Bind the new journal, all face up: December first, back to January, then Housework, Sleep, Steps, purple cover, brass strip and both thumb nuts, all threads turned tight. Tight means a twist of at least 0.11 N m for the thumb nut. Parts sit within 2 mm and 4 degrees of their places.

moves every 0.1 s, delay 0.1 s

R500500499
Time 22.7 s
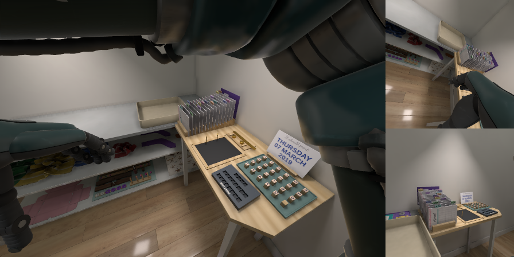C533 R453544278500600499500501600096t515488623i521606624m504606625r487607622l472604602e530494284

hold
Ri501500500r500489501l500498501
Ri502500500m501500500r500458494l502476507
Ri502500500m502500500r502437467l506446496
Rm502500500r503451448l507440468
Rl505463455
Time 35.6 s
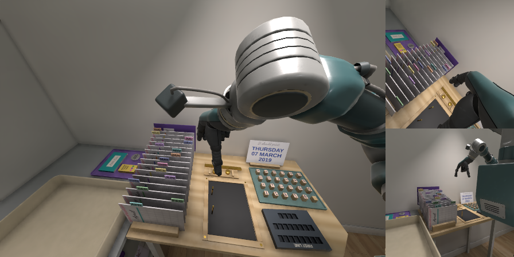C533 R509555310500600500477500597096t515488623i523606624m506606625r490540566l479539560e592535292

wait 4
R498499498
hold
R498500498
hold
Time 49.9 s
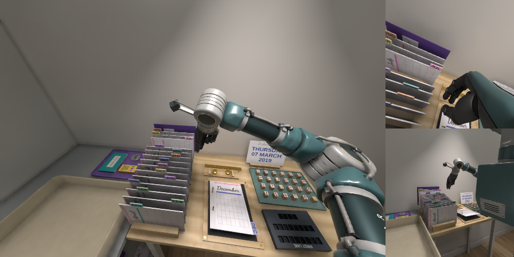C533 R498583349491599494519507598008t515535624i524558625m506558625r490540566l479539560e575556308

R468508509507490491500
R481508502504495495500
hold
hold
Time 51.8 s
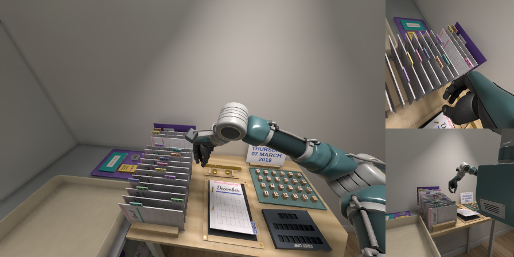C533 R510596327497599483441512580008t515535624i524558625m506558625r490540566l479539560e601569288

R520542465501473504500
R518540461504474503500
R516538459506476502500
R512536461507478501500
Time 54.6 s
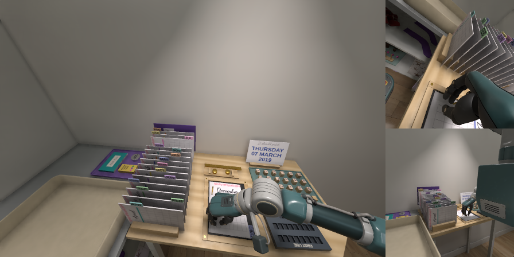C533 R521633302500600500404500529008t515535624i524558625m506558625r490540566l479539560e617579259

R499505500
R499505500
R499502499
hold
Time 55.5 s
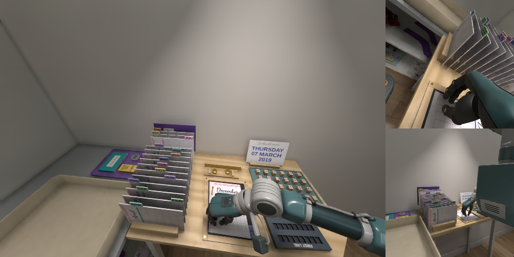C533 R522629302500600500404500530008t515535624i524558625m506558625r490540566l479539560e618578259

R499452510492512501500e499484510
R495452523489518500500e494486523
R491457535489522499500
R484462541491525497500
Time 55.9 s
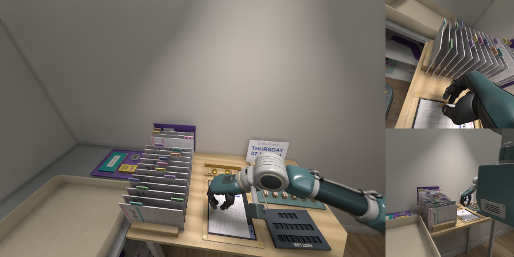C533 R520610311499599486414506551008t515535624i524558625m506558625r490540566l479539560e614573269

R480465542493527496500
R476463540497529495500
R475461537500530494500
R474460533503531494500
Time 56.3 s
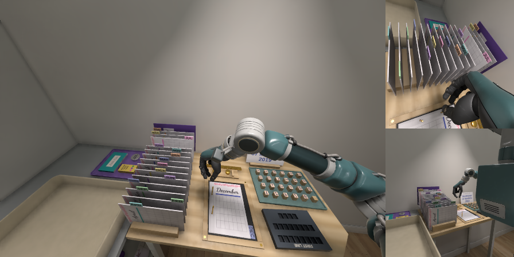C533 R511595327498598481442515580008t515535624i524558625m506558625r490540566l479539560e601567289

R474462531505531495500
R474470534507531495500
R473480536509530495500e455475529
R471494533509526497500e456483524
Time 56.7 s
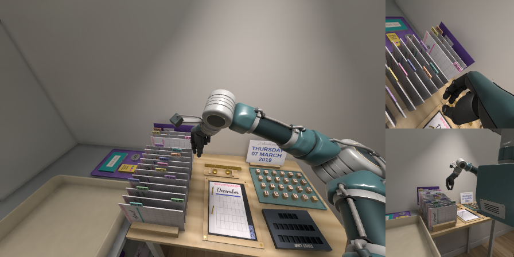C533 R501582343499599490484510598008t515535624i524558625m506558625r490540566l479539560e583556304

R470505528508521498500e461492519
R474511518507516499500
R478510509505511499500
R487507502503505499500
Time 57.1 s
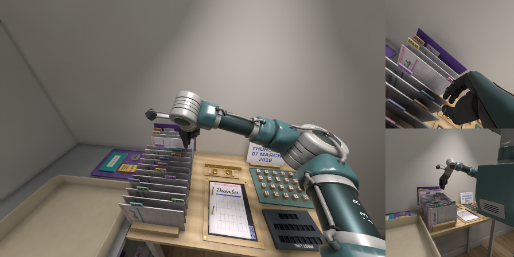C533 R490585352500600499509501600008t515535624i524558625m506558625r490540566l479539560e568554310

hold
hold
hold
hold
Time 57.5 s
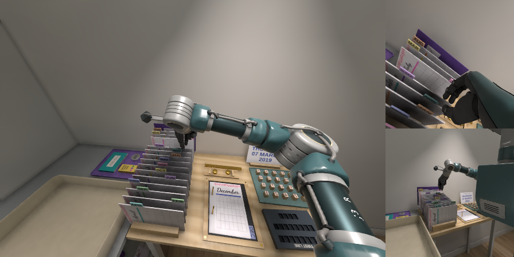C533 R489586352500600500510500599008t515535624i524558625m506558625r490540566l479539560e567554311

hold
R498500499
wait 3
R489503500
R480508500
R479513500
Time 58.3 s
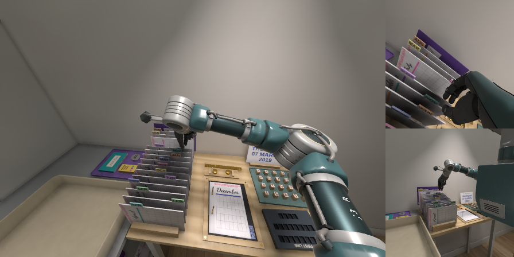C533 R486587352500600500510500599008t515535624i524558625m506558625r490540566l479539560e563555312

R485516500
R493515500
R498513499
R500507499
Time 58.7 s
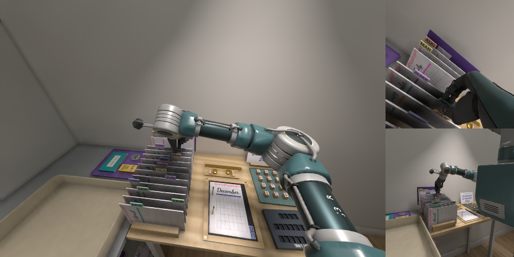C533 R482593353500600500510500599008t515535624i524558625m506558625r490540566l479539560e561558313

R499503499
hold
hold
Rt500502500i500498500m500498500
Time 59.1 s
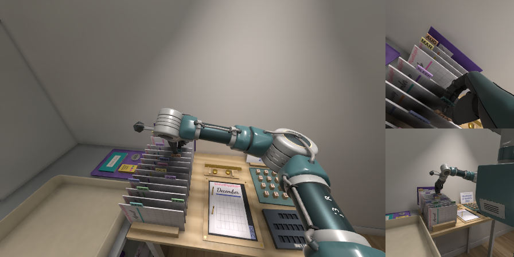C533 R482595353500600500510500599008t515535624i524558625m506558625r490540566l479539560e561559313

Rt500505500i500496500m500496500
Ri500496500m500496500
Rt500504500i500495500m500496500
Rt500499500i500495500m501500500
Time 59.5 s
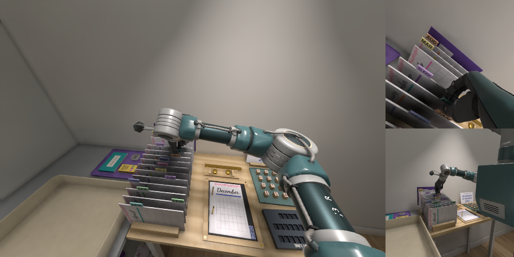C533 R482595353500600500510500599001t515539624i524555625m506555625r490540566l479539560e561559313

Rt501505498i499498499m500498499l500500499
Rt502515495i498496498m499495497r500500498l500500497
Rt503523491i497492496m499491495r500500497l501500497
Rt503522491i497490496m499490495r500500497
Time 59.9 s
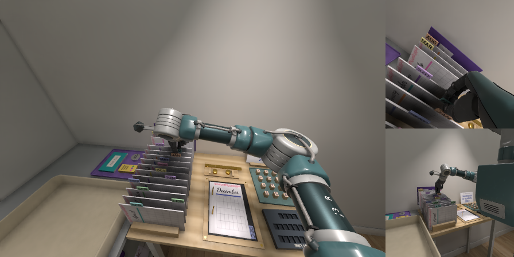C533 R482595353500600500510500599000t515540624i524554625m506554625r490540565l478539558e561559313

Ri498489495r500500497l501501497
R499497499r500500497
R499485499m500490495r500500497l500500498
R500469498t502521491r500500497l500500498
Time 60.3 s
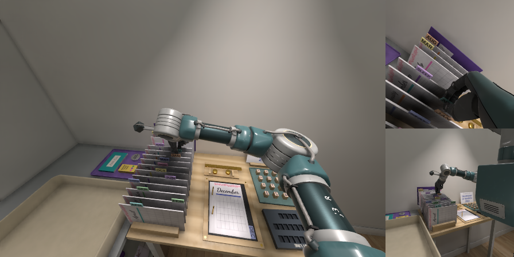C533 R482594353500600500510500599000t515541624i524553625m505554625r490540561l479540555e560558313

R505454498e501474498
R511444497r500501497l500501498e507468495
R518439497e513459490
R522439496499501501500e517457486
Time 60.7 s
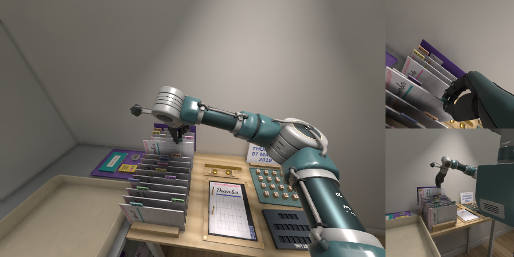C533 R485574352500600500510500599000t515541624i525553625m507554625r490541558l478541552e563544311

R524441496498502503500r500501499l500501499e518458483
R525447495497504507500e519469484
R530464490493510515500e529491485
R537484484489516524500r499502499e542513485
